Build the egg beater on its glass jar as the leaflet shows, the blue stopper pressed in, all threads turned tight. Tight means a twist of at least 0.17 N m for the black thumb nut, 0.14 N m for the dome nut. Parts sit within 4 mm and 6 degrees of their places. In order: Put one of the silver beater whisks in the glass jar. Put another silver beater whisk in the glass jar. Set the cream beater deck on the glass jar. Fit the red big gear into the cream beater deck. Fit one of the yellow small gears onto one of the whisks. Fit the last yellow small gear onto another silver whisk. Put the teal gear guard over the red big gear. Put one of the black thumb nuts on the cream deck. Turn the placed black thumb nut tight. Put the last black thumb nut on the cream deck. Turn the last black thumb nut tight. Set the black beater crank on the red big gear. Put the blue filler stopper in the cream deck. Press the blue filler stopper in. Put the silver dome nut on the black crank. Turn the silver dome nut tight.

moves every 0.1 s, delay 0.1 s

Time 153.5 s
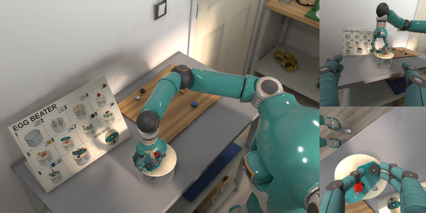C546 R491756421501600500409501459029t500477645i512523646m488523646e521709488 L516742351451508587587500549126t500575645i512426647m488426647e607779301

R499501501500461500500
R499501501500477500500
R500500500500491500500
hold
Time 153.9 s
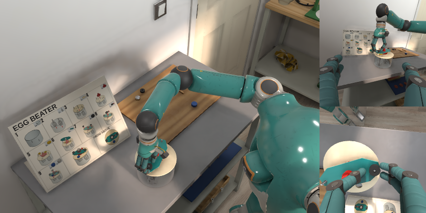C546 R491757421501600500445501417029t500477645i512523646m488523646e521710488 L516742351451508587587500549126t500575645i512426647m488426647e607779301

hold
R500500499t500504500i500496500m500497500
R500500499500503500500i500495500m500496500
R501500499500514500500t500504500
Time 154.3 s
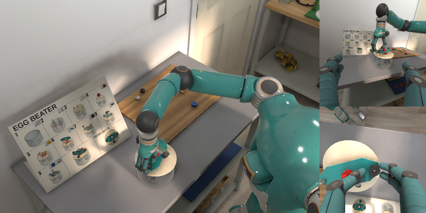C546 R491756421501600500446501416026t500478645i512521647m488522646e521710488 L516742351451508587587500549126t500575645i512426647m488426647e607779301

R501500499500527500500t500504500i500495500m500496500
R501500499500540500500t500504500i500495500m500496500
R501500499500550500500t500504500i500501500m500496500
R501501499501554500500t500504500i500501500m500501500
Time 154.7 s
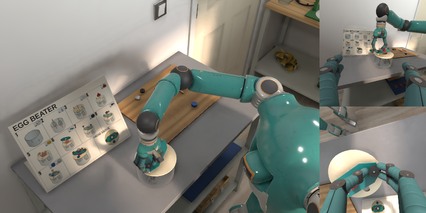C546 R491756420501600500414501449018t500483645i512516647m488519647e520710488 L516742351451508587587500549126t500575645i512426647m488426647e607779301

R500501499501555500500t500503499i500497499m500497499
R500500499500555500500t500507497i500491497m500492497e500495500
R500500499500555500500t500512495i500487496m500487496
R500500499500555500500t500513494i500487495m500486495
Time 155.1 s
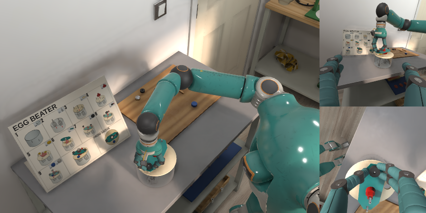C546 R491757420501600500404501527015t500485645i512516646m488519646e520708488 L516742351451508587587500549126t500575645i512426647m488426647e607779301

R500500499500555500500t500514494i500487496
R500500499500555500500m500488496
R499500499500554500500
R499500499500555500500
